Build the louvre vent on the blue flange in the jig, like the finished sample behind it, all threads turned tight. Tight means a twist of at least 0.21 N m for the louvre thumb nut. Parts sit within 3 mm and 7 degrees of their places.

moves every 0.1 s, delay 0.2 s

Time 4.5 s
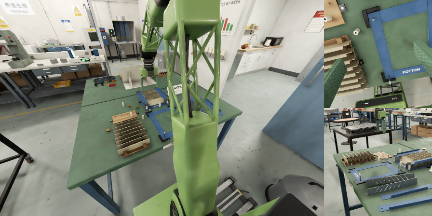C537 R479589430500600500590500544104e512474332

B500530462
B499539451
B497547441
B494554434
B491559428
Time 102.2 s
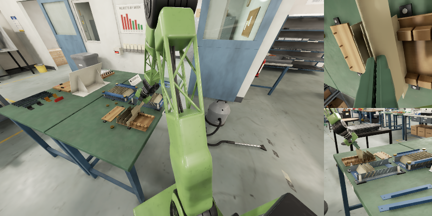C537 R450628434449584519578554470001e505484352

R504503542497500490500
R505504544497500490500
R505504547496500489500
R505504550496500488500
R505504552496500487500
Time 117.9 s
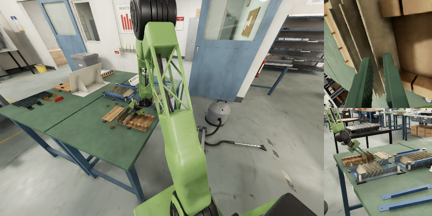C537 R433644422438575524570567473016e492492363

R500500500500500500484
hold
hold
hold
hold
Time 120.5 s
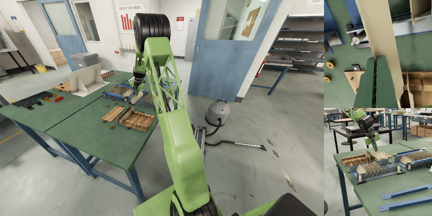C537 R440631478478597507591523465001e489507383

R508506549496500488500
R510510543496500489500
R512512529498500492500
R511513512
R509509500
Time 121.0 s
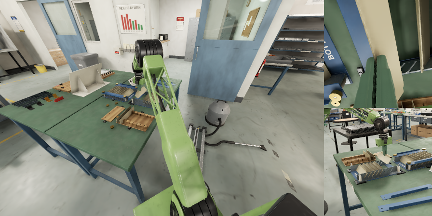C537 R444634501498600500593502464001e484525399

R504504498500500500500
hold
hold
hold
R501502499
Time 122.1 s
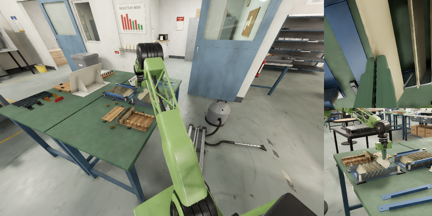C537 R449641501500600500593500464001e485529403

R510513496
R508509497
R505506499
R503503499
R501502499500500500510
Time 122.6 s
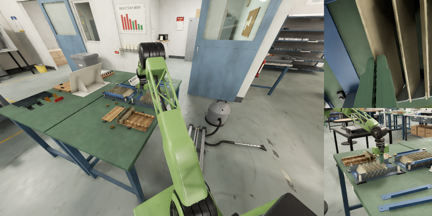C537 R454647499500600500593500464001e487528403

R500501499500500500507
R500500500
hold
hold
hold
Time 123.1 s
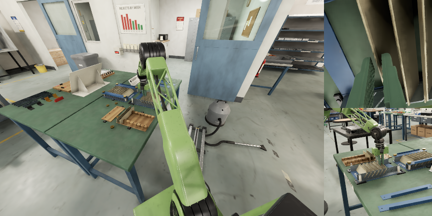C537 R455648499500600500593500464013e487528404

R500491500
R499481497
R495477483502500504500
R491480467503500509523
R489486454504500511500
R487493450505500512500
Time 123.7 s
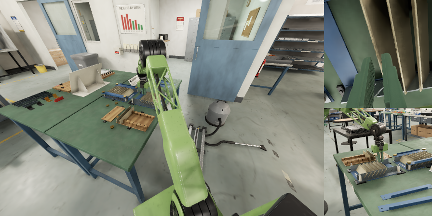C537 R454641494496600502593504464013e489519396

R486496448505500513500
R487495448504500513500
R487496450504500513500
R487496452504500513500
R488496455504500512500
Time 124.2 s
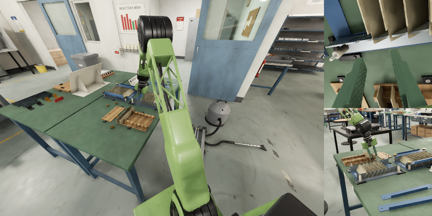C537 R446637467473596510590529466036e494501376

R489497460503500510500
R490497463503500509500
R491497464503500509500
R491496465503500509500
R491497467502500509500
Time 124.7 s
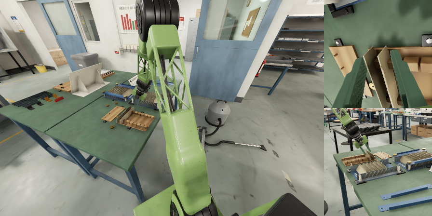C537 R440636445455588518582548469036e496491363

R491497466503500509500
R491496466503500508500
R492495468503500508500
R494497474502500507500
R495499482501499505500
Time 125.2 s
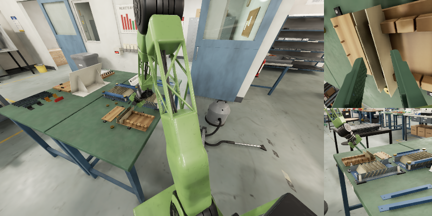C537 R436634428443579522574561471036e497487355

R497499491
R499500498500500501500
hold
hold
R496505502500500500480
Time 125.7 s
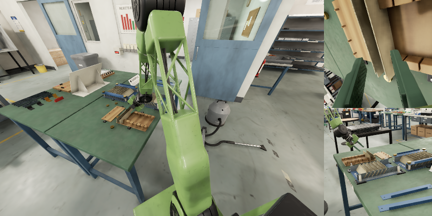C537 R434633420438574524569567473036e497485352

R492510505
R489516509
R488517510
R487517509
R489514505
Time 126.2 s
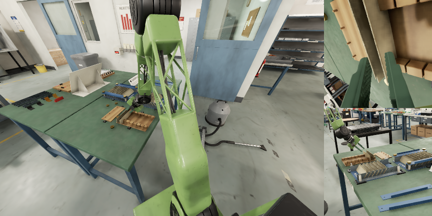C537 R430638422437574524569567473016e492490358

R491511503
R493508503
R496504502
hold
hold
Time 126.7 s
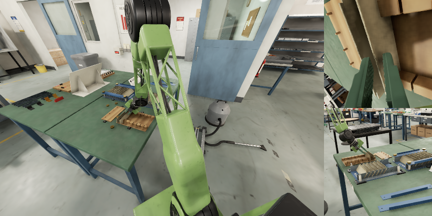C537 R425644425438574524569567473016e488494363

R500500500500500500484
hold
hold
hold
hold
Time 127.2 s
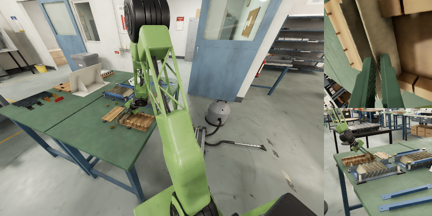C537 R425644425437574524569567473004e488494363

hold
R500484500
R500469501500500499500
R502463507500500498500
R502467516499500497500
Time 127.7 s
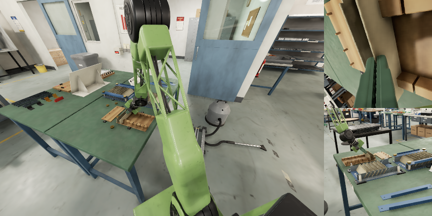C537 R425640425438574524569567473001e490490358

R503475523498500495500
R503487527497500493500
R503499533497500492500
R504502535497500492500
R505501535497500492500
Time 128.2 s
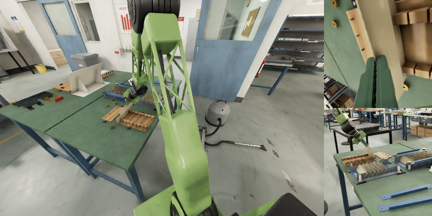C537 R427628436445581521575559471001e493488356

R505503535497500492500
R505504538497500491500
R506503541497500490500
R506504545496500489500
R507504548496500488500
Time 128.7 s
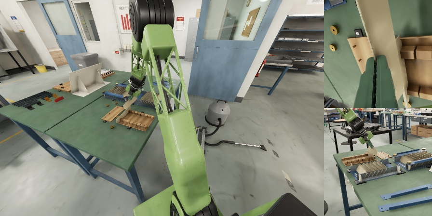C537 R429629456459590515584544468001e490496368

R507504551496500488500
R507503552496500488500
R507504552496500487500
R507504552496500487500
R508504550496500488500
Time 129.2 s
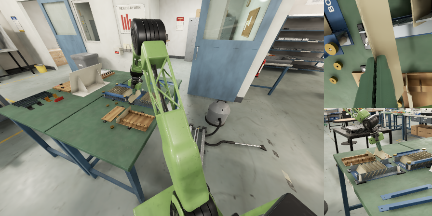C537 R433631482480598507591522465001e484513388

R510508544497500489500
R511512534497500491500
R511513517
R510512503
R506505497501500500500
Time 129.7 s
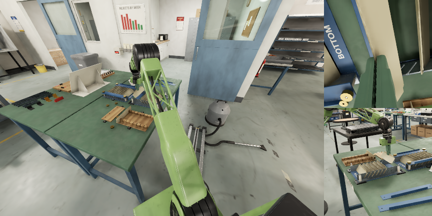C537 R439635505499600500593501464001e480533404

hold
hold
hold
R501501499
R503503499499500499500
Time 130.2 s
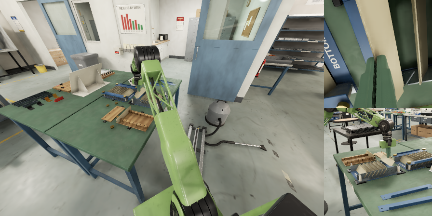C537 R441638505499600500593501464001e480532404

R505505498
R506508498
R509510497
R511513496
R511514495
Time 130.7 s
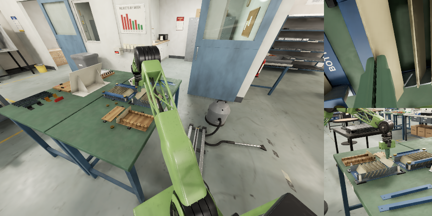C537 R442640504500600499593500464001e481533405

R510512496
R507509497
R505505498
R503502499
R502502499500500500510
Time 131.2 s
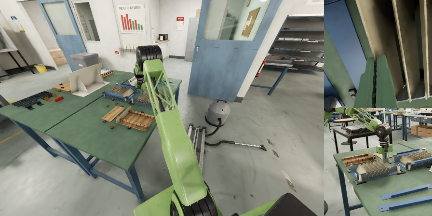C537 R448647502500600500593500464001e483532405

R500501500500500500507
R500500500
hold
hold
hold
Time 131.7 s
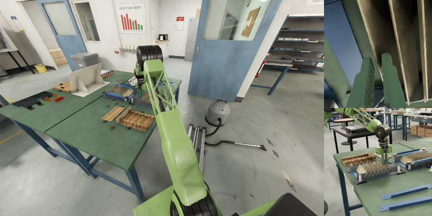C537 R449648502500600500593500464013e484532405

R500491500
R499481497500500501500
R495477483502500504500
R491481467503500508523
R487486455504500511500
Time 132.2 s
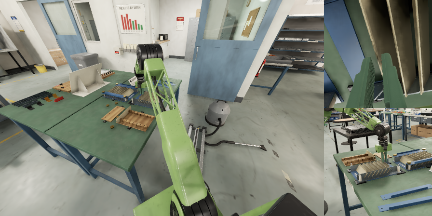C537 R448643500499600500593501464013e484530404

R486493450505500513500
R485496448505500513500
R486496448505500513500
R486496449504500513500
R487495450504500513500
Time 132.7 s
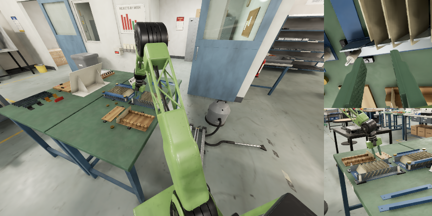C537 R440638473475596510590527466036e489506381

R487496455504500512500
R488497460503500510500
R489497463502500509500
R491496465503500509500
R492496467503500509500
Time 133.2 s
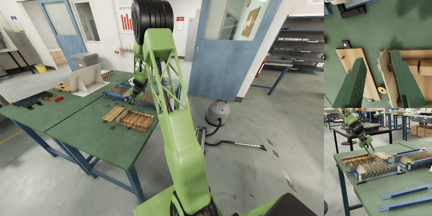C537 R434636451458589516583545468036e491496368

R491497468503500508500
R490497468503500508500
R490496467502500509500
R492497468502500508500
R494498474503499506500
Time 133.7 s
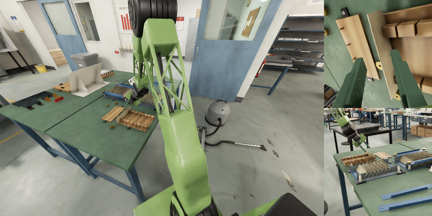C537 R429634433445580522575559471036e492490359

R495498481502499505500
R497499491
R499500497500500501500
hold
R500500500
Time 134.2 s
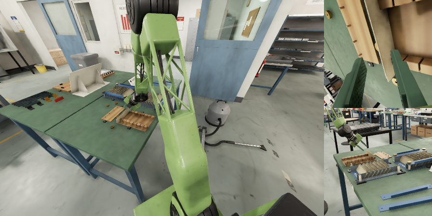C537 R426633423438574524569567473036e492487354

R499501501500500500480
R496505503
R492511506
R489516509
R488518510
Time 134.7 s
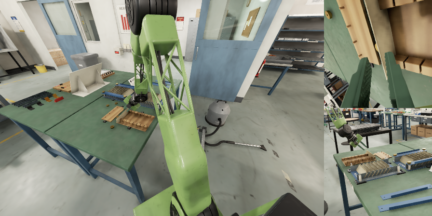C537 R425634423438574524569567473016e492488354

R488517508
R488513506
R491510503
R494508502
R497504501
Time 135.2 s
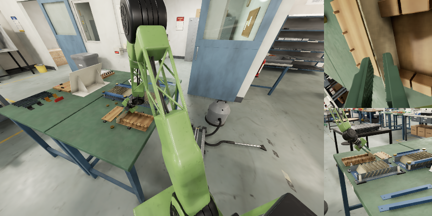C537 R419643427438574524569567473016e485494362

hold
hold
R500500500500500500484
hold
hold
hold
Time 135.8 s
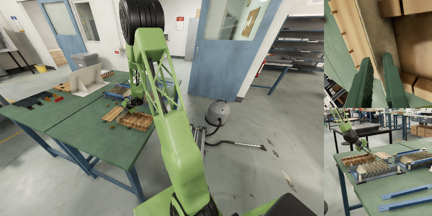C537 R418644428438574524569567473015e483496364

hold
hold
hold
hold
R500484500
R500468501
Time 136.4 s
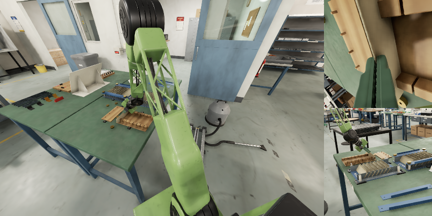C537 R418644428438574524569567473001e483496364

R502462507499500498500
R502467515498500496500
R503475521498500495500
R503486526498500494500
R503498532497500493500
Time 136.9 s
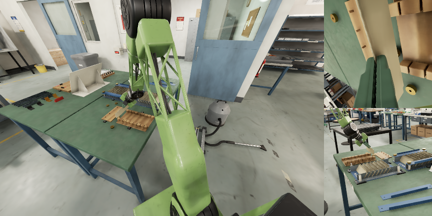C537 R418631431440577523571564472001e488489356

R504502533497500493500
R505502534498500492500
R505502535498500491500
R505503538497500491500
R506504542496500490500
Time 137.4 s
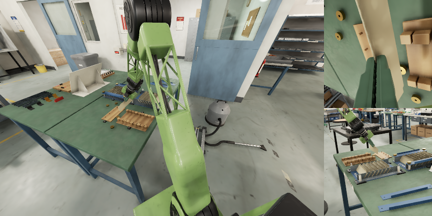C537 R420628447450585519579553470001e488493362

R507504546496500489500
R508504549496500488500
R508504550496500488500
R508504551496500488500
R508503552496501487500
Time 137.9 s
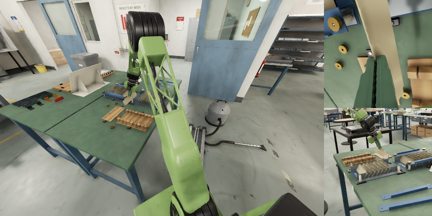C537 R425630473470595511589532466001e483508381

R507503552496500487500
R507505550496500488500
R510508544496500489500
R512511535497500491500
R512514519499500495500
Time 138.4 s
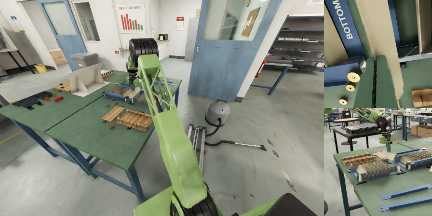C537 R429632498491600503593510464001e477526398

R510512504
R506505498
hold
hold
R500499499
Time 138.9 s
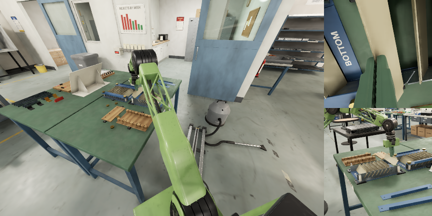C537 R434638507499600500593501464001e476537406

R500500499500500499500
R502502499
R504504499499500499500
R506506499499500499500
R506508498
R508511496
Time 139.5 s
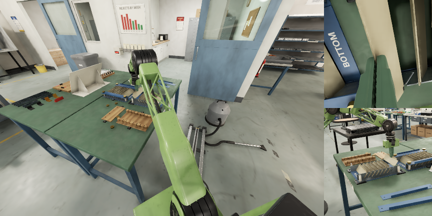C537 R435639507500600500593500464001e476537406

R511513496
R511513496
R510512496
R507508497
R505505498
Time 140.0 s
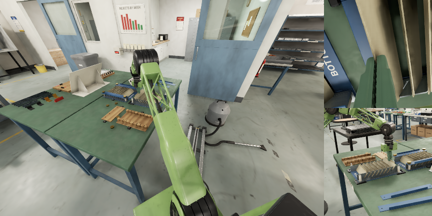C537 R440645505501600499593499464001e478536407

R503502499
R502502500500500500510
R501501500500500500507
hold
hold
